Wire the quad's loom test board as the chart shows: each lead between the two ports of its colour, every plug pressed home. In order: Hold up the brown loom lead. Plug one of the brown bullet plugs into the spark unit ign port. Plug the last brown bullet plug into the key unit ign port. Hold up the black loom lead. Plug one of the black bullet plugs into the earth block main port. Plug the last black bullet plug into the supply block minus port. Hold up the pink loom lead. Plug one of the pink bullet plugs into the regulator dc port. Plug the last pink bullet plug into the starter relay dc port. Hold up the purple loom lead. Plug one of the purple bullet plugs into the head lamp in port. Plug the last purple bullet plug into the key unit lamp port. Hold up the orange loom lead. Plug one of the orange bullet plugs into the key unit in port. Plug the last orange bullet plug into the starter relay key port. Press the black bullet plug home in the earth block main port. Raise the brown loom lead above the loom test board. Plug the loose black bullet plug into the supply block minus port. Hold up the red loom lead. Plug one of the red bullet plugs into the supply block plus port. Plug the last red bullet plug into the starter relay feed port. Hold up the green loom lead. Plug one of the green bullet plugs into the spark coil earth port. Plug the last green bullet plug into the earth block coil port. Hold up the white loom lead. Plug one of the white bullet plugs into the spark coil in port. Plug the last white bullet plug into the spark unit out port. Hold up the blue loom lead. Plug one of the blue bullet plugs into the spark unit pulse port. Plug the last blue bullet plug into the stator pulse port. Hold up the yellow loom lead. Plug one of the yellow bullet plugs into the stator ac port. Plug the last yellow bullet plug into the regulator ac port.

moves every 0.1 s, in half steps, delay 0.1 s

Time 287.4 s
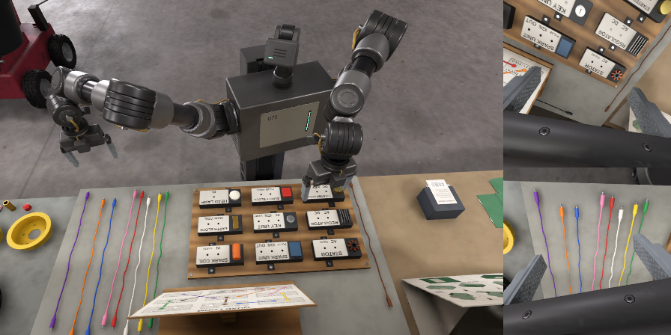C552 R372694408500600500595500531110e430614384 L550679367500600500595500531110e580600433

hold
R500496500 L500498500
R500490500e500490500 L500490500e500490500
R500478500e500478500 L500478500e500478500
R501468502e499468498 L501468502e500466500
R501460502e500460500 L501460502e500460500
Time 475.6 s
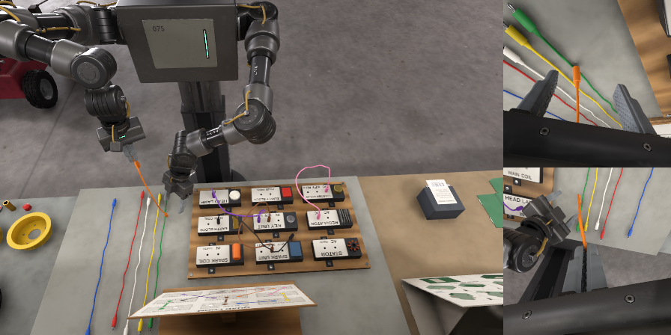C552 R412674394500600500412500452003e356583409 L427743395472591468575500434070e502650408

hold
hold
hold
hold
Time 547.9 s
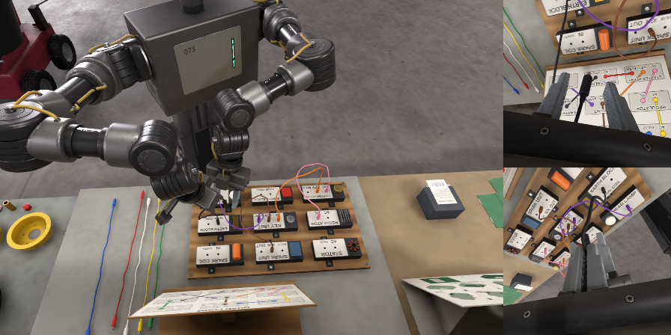C552 R473671355520593532415500552003e398597344 L481689364489596473593500463044e538608415

hold
L500498500500500500460
L500500500500500500460
L500500500500500500460
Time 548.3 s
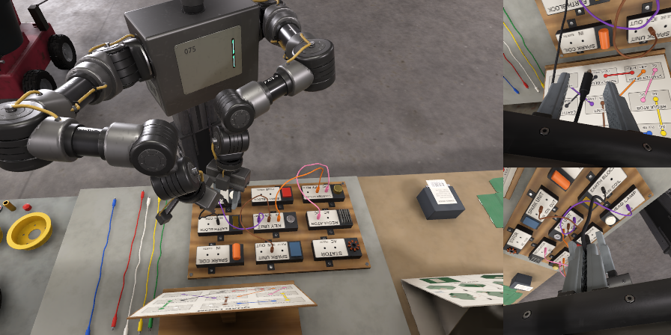C552 R473671355520593532415500552003e398597344 L481689364489596473593500463044e538608415

hold
hold
hold
hold
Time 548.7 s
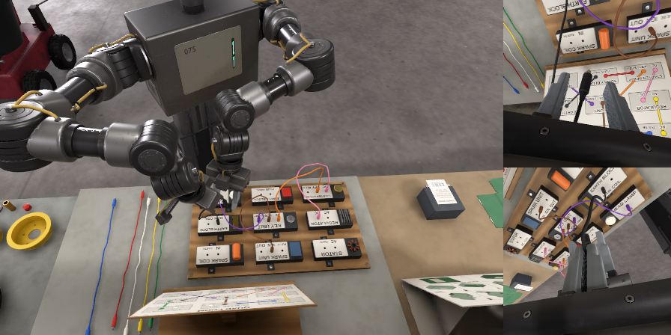C552 R473671355520593532415500552003e398597344 L481689364489596473593500463034e538608415

L500500500500500500466
hold
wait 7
L501500503
hold
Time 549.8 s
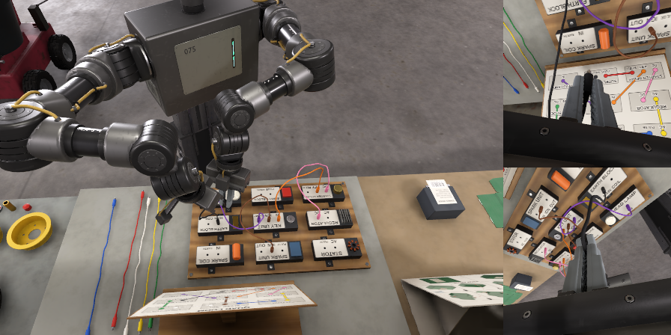C552 R473671355520593532415500552003e398597344 L481689364489596473593500463010e538608415

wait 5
R500500500500500500527
hold
hold
hold
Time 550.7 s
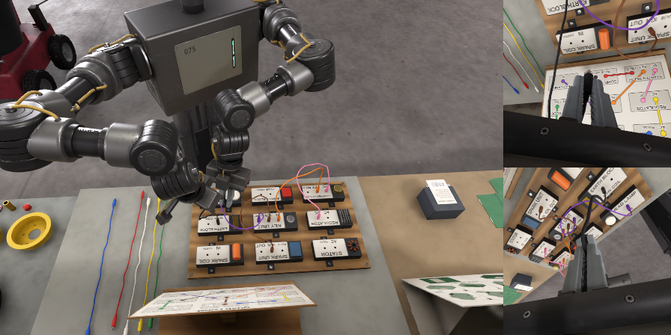C552 R473671355520593532415500552013e398597344 L481689364489596473593500463010e538608415

hold
hold
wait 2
R495492497 L504500511500502500500
R482476492 L513504530499510502500
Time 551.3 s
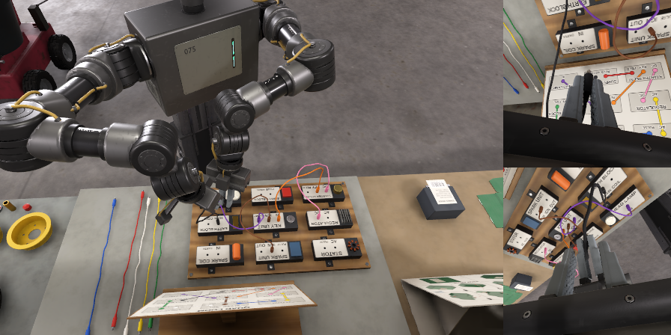C552 R473671355520593532415500552030e398597344 L481689364489596473593500463010e538608415

R473478487494490499514 L524508557498522504500
R474506486484466497500 L538512588498534504500e593506532
R482548487474444495500 L550516611497542505500e610510544
R496588494469430495500 L557518624498546508500e617514556
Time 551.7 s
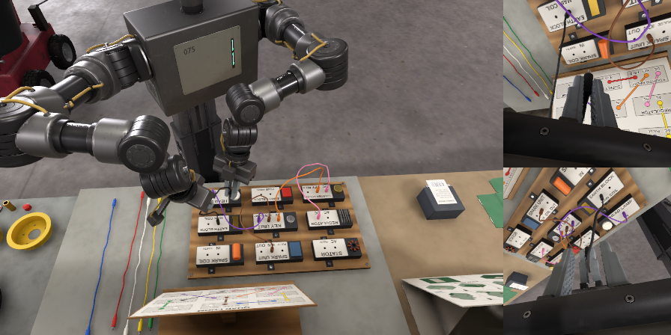C552 R468670352517594528408505539044e396595345 L486691377483595474585501447010e555610421

R507612499466422497500 L559520631497550507500
R510622498467420500500 L559520631495550506500
R510616498471422502500e570540491 L557526630494550508500
R507608499475428506500e573540494 L555536625493548510500
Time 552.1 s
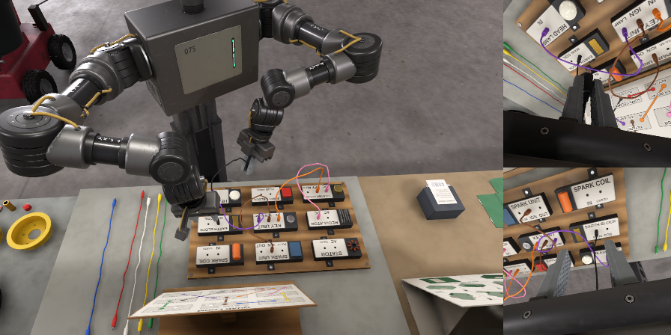C552 R469693351507599513402509483044e408603342 L498695404470593478562502422010e579616436

R506592501478438505500e567540498 L547562603491540509500
R506566501485454504500e547530499 L533600566493528506500
R504538500492472503500 L518624524497514503500
R499518497 L505630494500506500500
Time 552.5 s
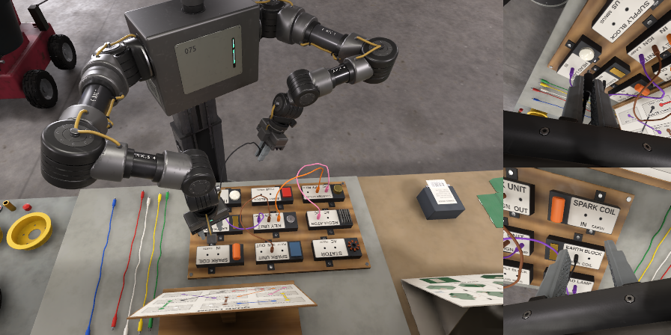C552 R471709351500600501416501445044e419609342 L507710422460590482541500409010e592637451

R497506497498498499500 L502614472
L500596456e478564496
L503574451
R501498503 L504552458
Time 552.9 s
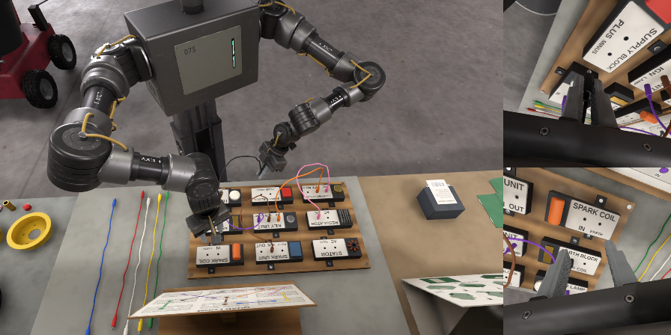C552 R470711350500600500418500443044e419609342 L507733415460590484539501408010e588652452

L503530470
L500514485
hold
hold
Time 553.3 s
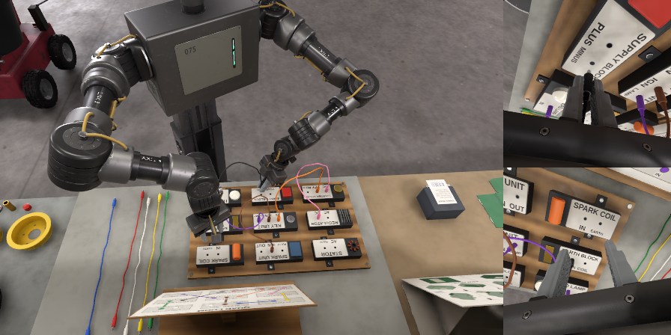C552 R470711351500600500418500443044e419609342 L508739410460590483539500408010e586654451

hold
L501510498
L502522496
L501528498
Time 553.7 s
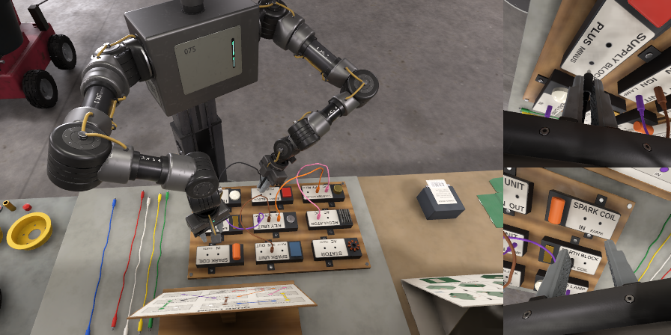C552 R470711351500600500418500443044e419609342 L508740410460590483540500408010e586656451

L500526500
L500524500
L500524500
L500522500500498500500
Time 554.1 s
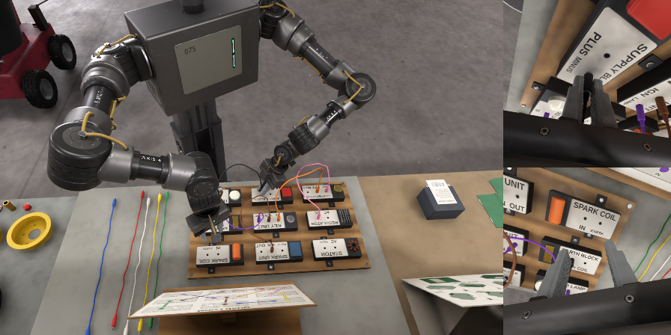C552 R470711351500600500418500443044e419609342 L508744410460590483539500408010e585659452

L500516500
hold
hold
L500504500
L500494500
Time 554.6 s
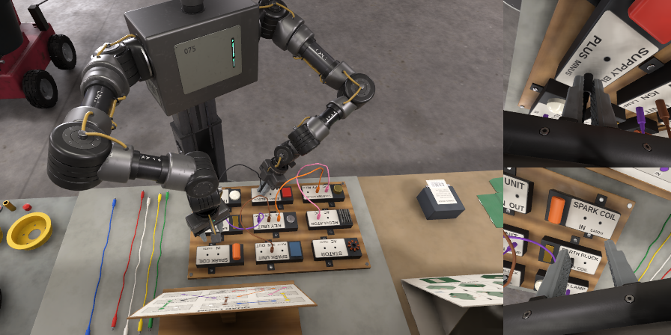C552 R470711351500600500418500443044e419609342 L508745410460590482540500408010e585659452

hold
L500492500
hold
hold
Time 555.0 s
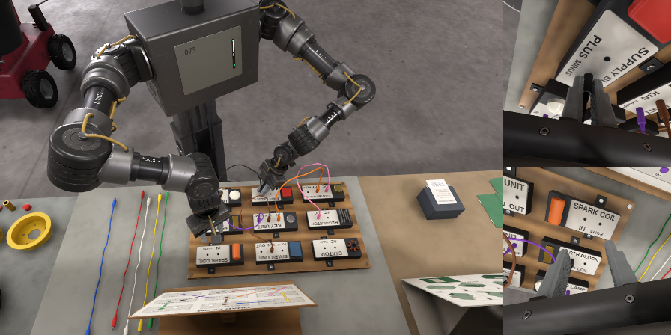C552 R470711351500600500418500443044e419609342 L508745410460590483540500408010e585659452

hold
L500504500
L500514500
L500516500
hold
